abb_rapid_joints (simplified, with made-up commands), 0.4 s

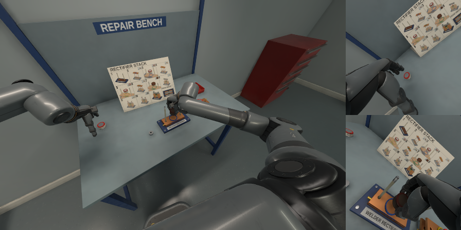R joints 31 59 -41 115 40 -65 44, 594 -194 101, 0 1 -100, 98 21 1, 36, tips 17 18 124, 26 71 125, 6 71 125, -13 40 59. L joints 74 82 -72 112 -115 62 -119, 561 205 176, 1 -1 -100, -100 -10 -1, 96, tips 17 13 122, 29 -106 123, 6 -107 125, -18 -107 121. Torso joints 688. Base. Head -19 47. Camera 126 -27 592, 64 -23 -73, -33 -94 0
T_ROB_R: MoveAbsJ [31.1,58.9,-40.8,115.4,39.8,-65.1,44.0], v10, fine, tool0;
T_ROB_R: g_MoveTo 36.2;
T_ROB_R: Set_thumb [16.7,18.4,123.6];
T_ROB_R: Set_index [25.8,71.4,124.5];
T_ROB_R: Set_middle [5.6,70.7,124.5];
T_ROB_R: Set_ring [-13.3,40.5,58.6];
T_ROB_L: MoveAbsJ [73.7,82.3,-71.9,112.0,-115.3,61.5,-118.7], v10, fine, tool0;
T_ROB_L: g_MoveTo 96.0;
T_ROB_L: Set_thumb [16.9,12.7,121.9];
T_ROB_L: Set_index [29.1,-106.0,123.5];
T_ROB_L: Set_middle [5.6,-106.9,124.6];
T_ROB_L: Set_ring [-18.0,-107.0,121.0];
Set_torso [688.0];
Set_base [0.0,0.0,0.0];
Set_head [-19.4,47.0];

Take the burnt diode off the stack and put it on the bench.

T_ROB_R: MoveAbsJ [38.1,62.4,-36.0,119.3,49.7,-73.3,43.8], v300, fine, tool0;
T_ROB_R: g_MoveTo 20.8;
T_ROB_R: Set_thumb [19.7,48.4,114.6];
T_ROB_R: Set_index [24.8,56.4,120.5];
T_ROB_R: Set_middle [5.6,55.7,118.5];
T_ROB_R: Set_ring [-13.3,41.5,57.3];
T_ROB_L: MoveAbsJ [73.6,82.3,-71.9,112.0,-115.4,61.5,-118.6], v10, fine, tool0;
Set_torso [688.9];
